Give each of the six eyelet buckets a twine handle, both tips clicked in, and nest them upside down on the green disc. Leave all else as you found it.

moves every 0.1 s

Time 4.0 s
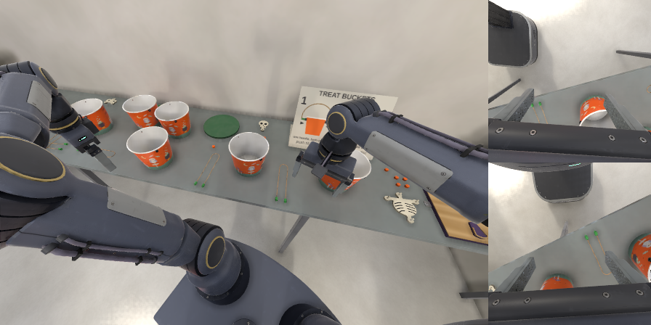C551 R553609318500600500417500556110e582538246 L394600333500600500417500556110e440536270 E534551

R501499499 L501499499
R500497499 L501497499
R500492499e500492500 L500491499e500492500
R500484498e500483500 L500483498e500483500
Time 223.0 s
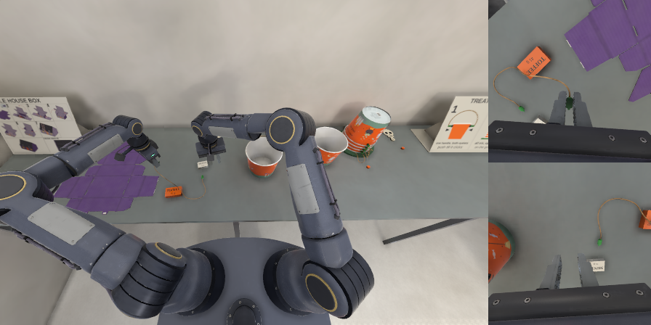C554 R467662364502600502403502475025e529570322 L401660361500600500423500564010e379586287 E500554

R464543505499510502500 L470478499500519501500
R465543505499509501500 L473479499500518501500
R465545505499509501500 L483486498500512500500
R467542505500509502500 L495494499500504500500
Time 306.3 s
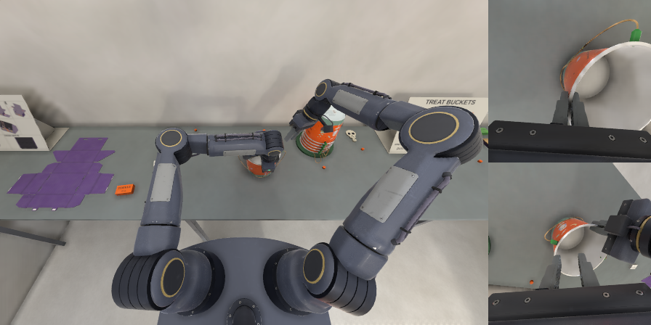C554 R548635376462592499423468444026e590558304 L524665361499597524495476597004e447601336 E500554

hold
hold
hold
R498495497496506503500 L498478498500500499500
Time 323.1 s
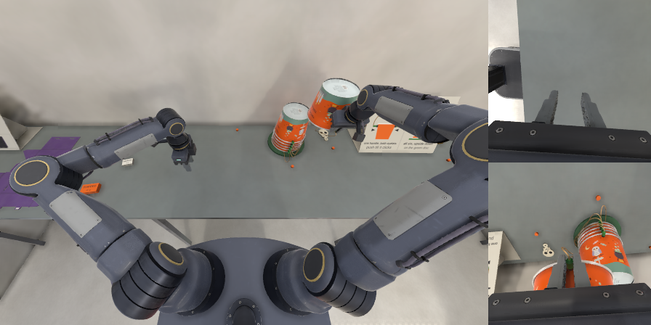C554 R592626382500592539400500500011e590543283 L445648351500600500500500600036e385589301 E500554

R484507551
R485509546e498525542
R481509540
R472507526
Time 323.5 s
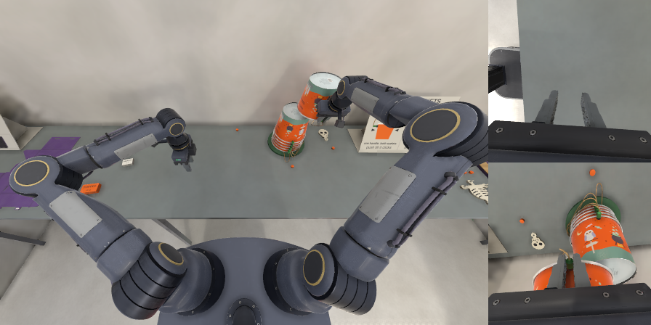C554 R585631401500592539400500501011e588553301 L445648351500600500500500600036e385589300 E500554

R463504512
R457502503
R459505499
R471518498
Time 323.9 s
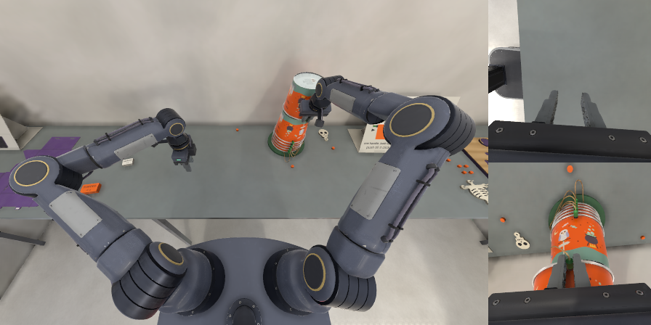C554 R569633403500592540400500501011e581553305 L445648351500600500500500600036e385589301 E500554

R485532498
R494542498
R497543498
R497544497
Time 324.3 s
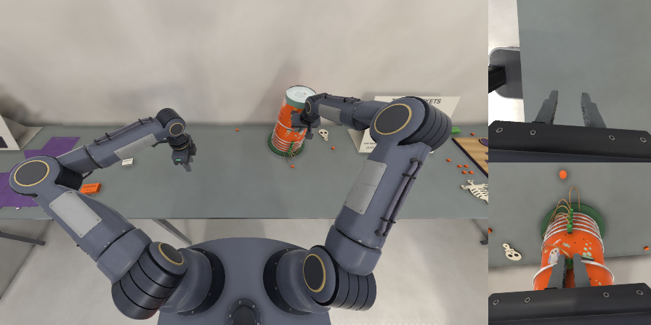C554 R566650402500592539400500501011e579557311 L445648351500600500500500600036e385589300 E500554

R498541497
R498534497
R499526498
R500518499
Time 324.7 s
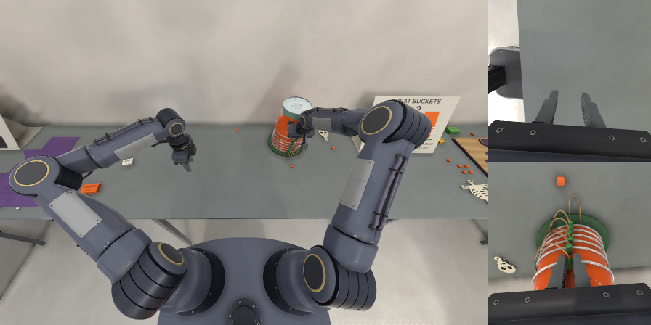C554 R565663402500592540400500500011e578562316 L445648351500600500500500600036e385589300 E500554

R500514499
R500507499
hold
hold
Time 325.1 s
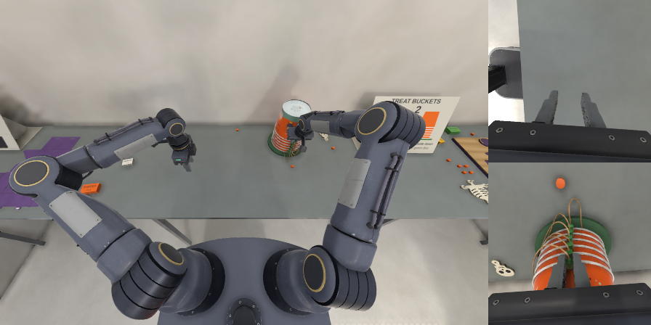C554 R565666402500592540400500501011e578564317 L445648351500600500500500600036e385589300 E500554

hold
hold
hold
hold
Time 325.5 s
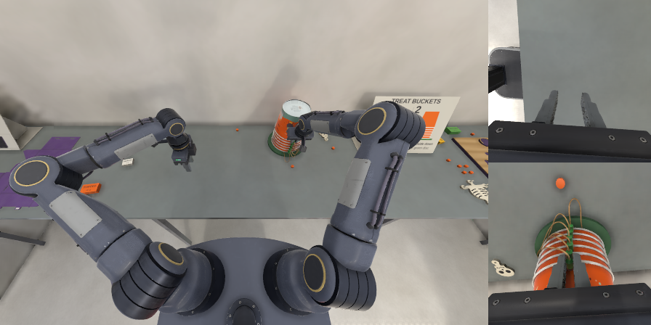C554 R565666402500592540400500501011e578564317 L445648351500600500500500600036e385589300 E500554

hold
hold
hold
hold
hold
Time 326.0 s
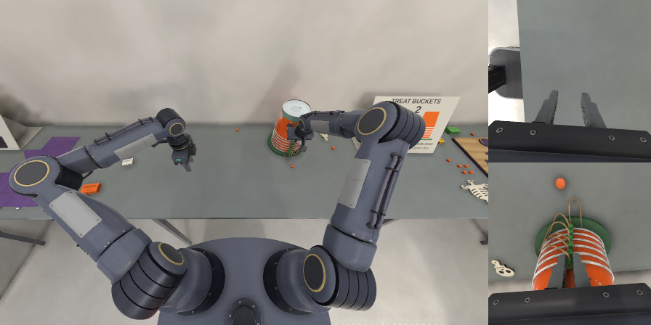C554 R565666402500592540400500501011e578564317 L445648351500600500500500600036e385589300 E500554

R500500499500500500515 L500499499501500500540
L500499499501500500540
L500499499500500500540
L500499499500500500540
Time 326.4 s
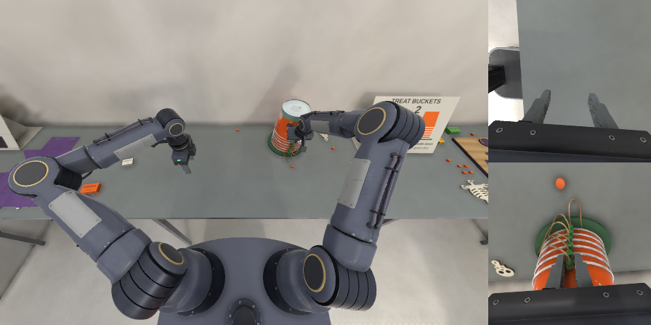C554 R565666402500592540400500501022e578564317 L445648351500600500500500600066e385589300 E500554

L500500499500500500540
L500499499500500500537
hold
L501499499
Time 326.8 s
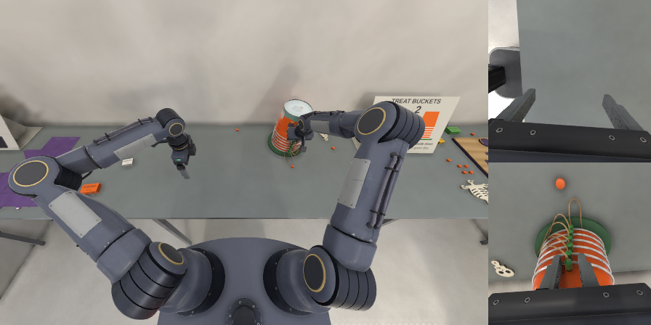C554 R565666402500592540400500501026e577564317 L445648351500600500500500600110e385589300 E500554

hold
hold
R501499499
hold
R500498498
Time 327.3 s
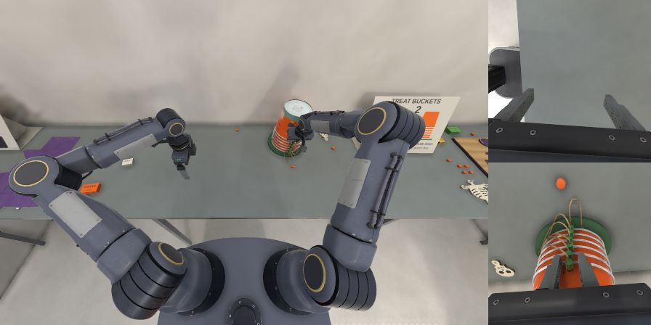C554 R565666402500592540400500501026e578564317 L445648351500600500500500600110e385589300 E500554

R500491489
R501480478500500500540
R502471470500500500540
R502466467500500500540
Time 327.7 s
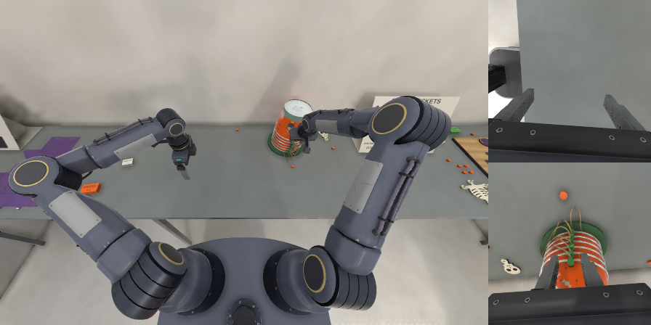C554 R565658393500592540400500501041e578557311 L445648351500600500500500600110e385589300 E500554

R502461466500500500540
R502456466500500500540
R501467475499500501540
R500486488499500501540
